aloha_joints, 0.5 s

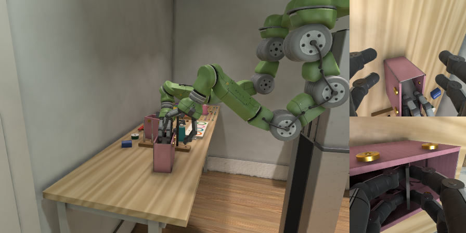R joints -10 9 52 38 68 -114 -40, 567 19 121, -2 51 -86, -1 86 51, 0, tips 18 -6 146, 18 7 147, -18 7 146, -18 -6 146. L joints -3 -30 61 97 41 -124 -132, 496 187 212, 47 2 -88, 88 4 47, 79, tips 18 47 146, 18 -48 146, -18 -48 146, -18 48 146. Torso joints 787. Base. Camera 394 992 487, 13 -96 -25, -99 -14 2
[-0.049, -0.528, 1.067, 1.698, 0.718, -2.169, -2.308, 0.62, 0.018, 0.047, 0.146, 0.018, -0.048, 0.146, -0.018, -0.048, 0.146, -0.018, 0.048, 0.146, -0.180, 0.160, 0.905, 0.655, 1.187, -1.997, -0.696, 0.00, 0.018, -0.006, 0.146, 0.018, 0.007, 0.147, -0.018, 0.007, 0.146, -0.018, -0.006, 0.146, 0.787, 0.000, 0.000, 0.000]

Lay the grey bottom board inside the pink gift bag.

[-0.049, -0.528, 1.067, 1.699, 0.719, -2.169, -2.308, 0.63, 0.018, 0.047, 0.146, 0.018, -0.048, 0.146, -0.018, -0.048, 0.146, -0.018, 0.048, 0.146, -0.190, 0.153, 0.904, 0.665, 1.162, -1.993, -0.706, 0.00, 0.018, 0.001, 0.143, 0.018, -0.005, 0.142, -0.018, -0.003, 0.142, -0.018, 0.004, 0.142, 0.787, 0.000, 0.000, 0.000]
